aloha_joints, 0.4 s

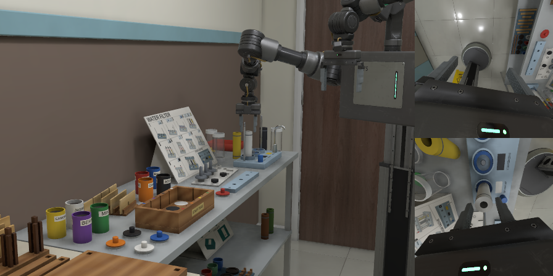R joints 111 21 102 122 64 6 -94, 258 -592 168, 0 0 -100, -66 75 0, 51. L joints 142 10 -116 105 -61 46 -160, 452 81 407, 0 0 -100, 26 -97 0, 110. Torso joints 803. Base. Camera 1800 1143 528, -59 -79 -17, -80 60 0
[2.482, 0.167, -2.028, 1.830, -1.057, 0.795, -2.789, 1.00, 1.929, 0.371, 1.776, 2.130, 1.111, 0.110, -1.648, 0.46, 0.803, 0.000, 0.000, 0.000]

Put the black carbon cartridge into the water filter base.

[2.482, 0.164, -2.027, 1.828, -1.057, 0.796, -2.788, 1.00, 2.060, 0.463, 1.569, 2.108, 1.150, 0.256, -1.802, 0.51, 0.803, 0.000, 0.000, 0.000]
